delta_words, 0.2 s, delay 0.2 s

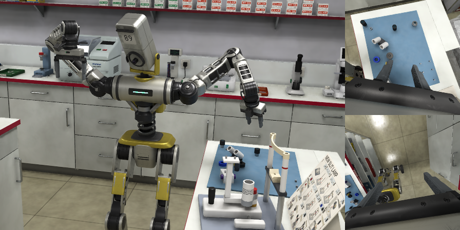R -433 363 1807, 0 100 0, -98 0 18, 110. L 415 572 1889, 26 88 40, 79 4 -61, 51. Base. Camera 846, 1 28 96, 100 -4 0

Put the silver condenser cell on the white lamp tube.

L right 74 down 25 away 52 tipaway 1 cw 8 tipleft 3 open 10 B500500500
